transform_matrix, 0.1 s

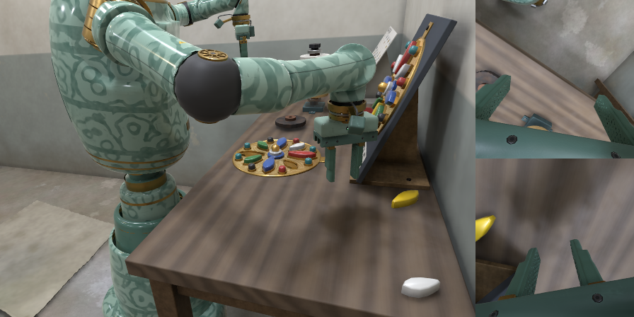R 500 -332 66, 0 0 -100, -100 -9 0, 41. L 352 359 221, 1 0 -100, 0 100 0, 110. Base. Camera 281 -929 388, 1 91 -41, 100 -5 -8
right matrix: 0.093 -0.996 -0.003 0.500 -0.996 -0.093 -0.003 -0.332 0.003 0.003 -1.000 0.066; gripper: 0.041
left matrix: -1.000 0.000 0.012 0.352 0.000 1.000 0.002 0.359 -0.012 0.002 -1.000 0.221; gripper: 0.110
base: 0.000 0.000 0.000

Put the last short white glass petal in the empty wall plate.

right matrix: -0.228 -0.974 -0.004 0.505 -0.974 0.228 -0.002 -0.383 0.003 0.003 -1.000 0.067
left matrix: -1.000 0.000 0.011 0.353 0.000 1.000 0.002 0.359 -0.011 0.002 -1.000 0.221
